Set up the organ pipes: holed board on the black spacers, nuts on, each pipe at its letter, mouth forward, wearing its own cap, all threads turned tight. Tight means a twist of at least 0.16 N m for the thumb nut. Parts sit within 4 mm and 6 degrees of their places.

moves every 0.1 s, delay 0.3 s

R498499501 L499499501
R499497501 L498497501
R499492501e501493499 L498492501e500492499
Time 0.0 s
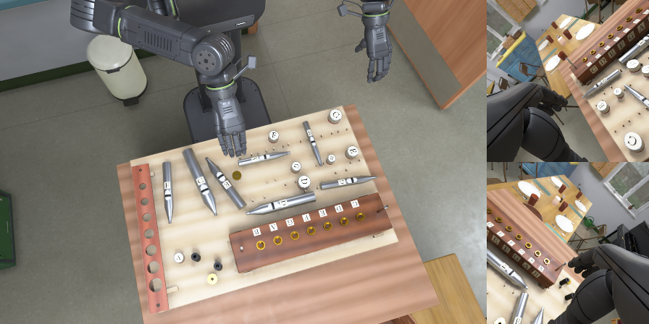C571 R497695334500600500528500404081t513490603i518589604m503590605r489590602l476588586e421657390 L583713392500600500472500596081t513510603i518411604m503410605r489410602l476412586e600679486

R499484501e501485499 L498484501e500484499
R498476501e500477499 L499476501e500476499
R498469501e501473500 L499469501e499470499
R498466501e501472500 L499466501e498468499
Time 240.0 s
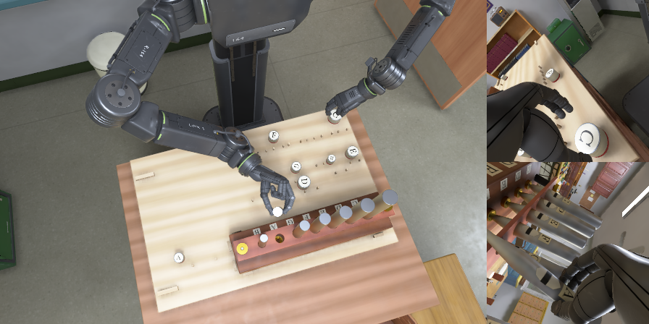C571 R523720292516519403598486513017t513523604i520552606m505553605r492535548l482534544e432669340 L578764385500600500596500527056t513495604i520427606m505427605r492466555l482467549e636688446

R501501486492493504500e501513499
hold
hold
hold
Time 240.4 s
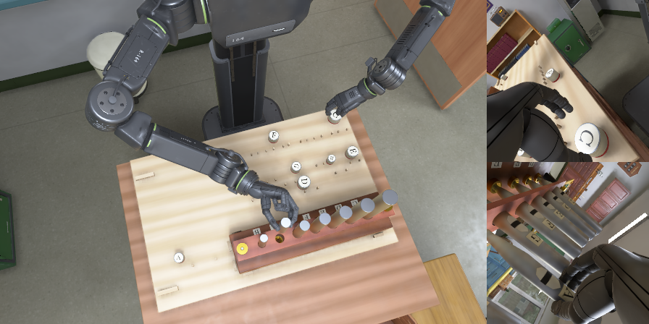C571 R525716283531504405595498531017t513523604i520552606m505553605r492535548l482534544e428677341 L578764385500600500596500527056t513495604i520427606m505427605r492466555l482467549e636688446

hold
hold
hold
hold
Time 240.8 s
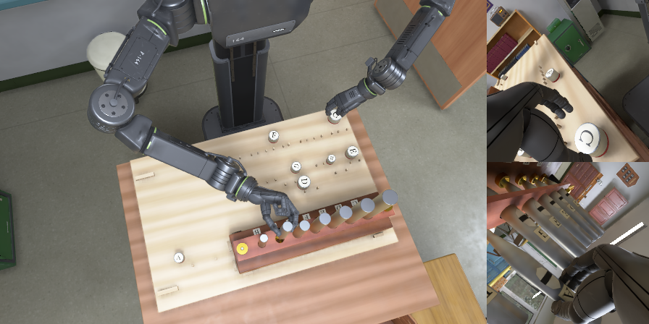C571 R526717281534501406594501534017t513523604i520552606m505553605r492535548l482534544e428679341 L578764385500600500596500527056t513495604i520427606m505427605r492466555l482467549e636688446

hold
R500498502
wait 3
R499501501499503499500 L499507500
R500504501499506499500 L498514500
R500509500500511499500 L498522500
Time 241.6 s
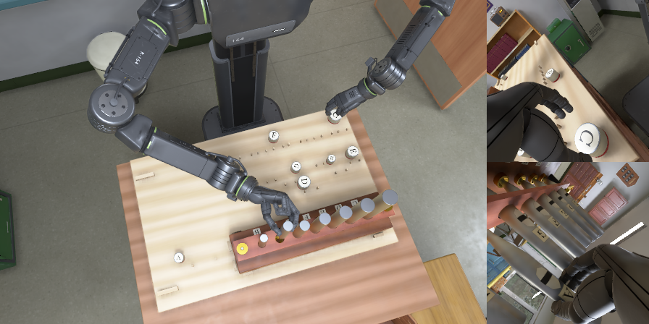C571 R526716281534501406594501534017t513523604i520552606m505553605r492535548l482534544e428678341 L578764385500600500596500527056t513495604i520427606m505427605r492466555l482467549e636688446

R500514500501514500500 L499525500
R500521500501513500500 L500523500500499500500
R500527501500509500500 L499518501
R499528501500505500500 L499511501
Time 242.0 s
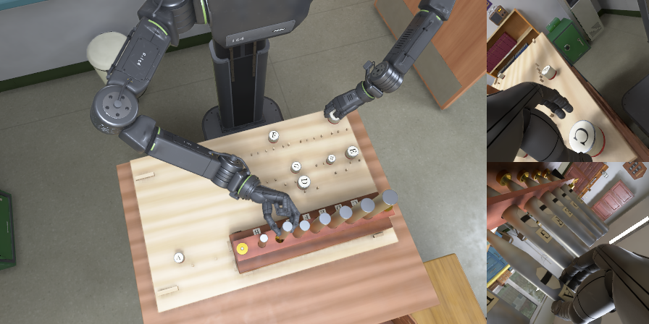C571 R526718281526500403597500526017t513523604i520552606m505553605r492535548l482534544e430679340 L577769385500600500596500527056t513495604i520427606m505427605r492466555l482467549e636689444

R498527501e511515497 L499505502500500500500
R498523502
R499520502 L499500501
R499516501
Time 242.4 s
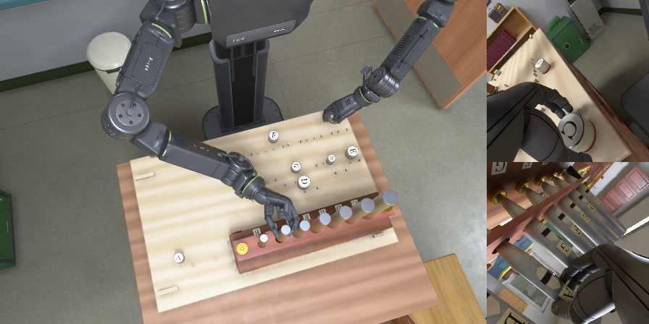C571 R526727281516501401599500516017t513523604i520552606m505553605r492535548l482534544e435683339 L577775385500600500596500528056t513495604i520427606m505427605r492466555l482467549e635692441

R500512501
R499507501
hold
hold
